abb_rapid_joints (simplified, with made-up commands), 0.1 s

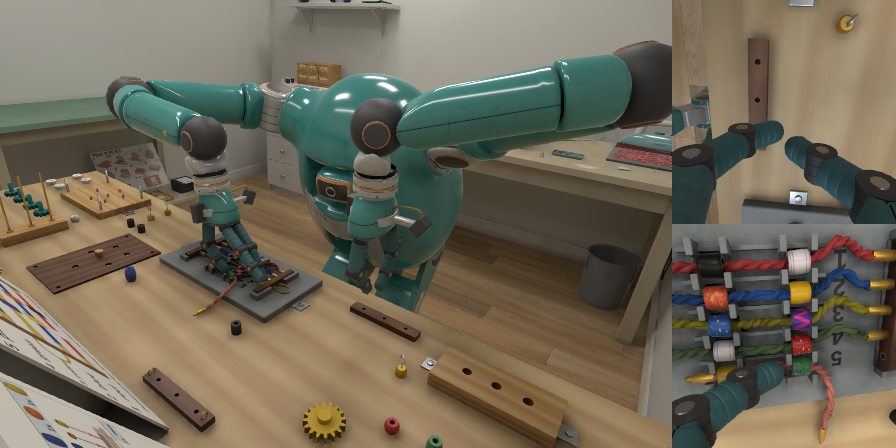R joints 116 53 -78 115 95 -78 -2, 435 -28 34, 0 14 -99, 1 99 14, 85, tips 0 -9 143, 12 82 143, -12 104 128. L joints 149 90 -114 131 -69 77 62, 381 243 93, -7 0 -100, 100 0 -7, 48, tips 0 9 145, 12 -9 146, -12 -103 128. Torso joints 356. Base. Camera 851 517 434, -73 -54 -42, -60 80 4
T_ROB_R: MoveAbsJ [115.9,53.3,-77.7,115.0,94.6,-77.8,-2.5], v10, fine, tool0;
T_ROB_R: g_MoveTo 84.7;
T_ROB_R: Set_thumb [0.0,-8.9,143.2];
T_ROB_R: Set_index [11.5,82.2,142.8];
T_ROB_R: Set_middle [-11.5,103.6,128.2];
T_ROB_L: MoveAbsJ [149.4,90.3,-113.9,130.8,-68.6,77.3,62.1], v10, fine, tool0;
T_ROB_L: g_MoveTo 48.1;
T_ROB_L: Set_thumb [0.0,9.2,145.2];
T_ROB_L: Set_index [11.5,-8.5,146.3];
T_ROB_L: Set_middle [-11.5,-103.4,128.0];
Set_torso [356.4];
Set_base [0.0,0.0,0.0];

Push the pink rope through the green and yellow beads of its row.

T_ROB_R: MoveAbsJ [115.5,54.4,-77.6,115.6,94.6,-77.7,-3.0], v50, fine, tool0;
T_ROB_R: g_MoveTo 85.7;
T_ROB_R: Set_thumb [0.0,-10.1,143.9];
T_ROB_R: Set_index [11.5,81.8,143.0];
T_ROB_R: Set_middle [-11.5,103.6,128.3];
T_ROB_L: g_MoveTo 48.4;
T_ROB_L: Set_thumb [0.0,9.1,145.2];
T_ROB_L: Set_index [11.5,-8.4,146.3];
T_ROB_L: Set_middle [-11.5,-103.5,127.9];
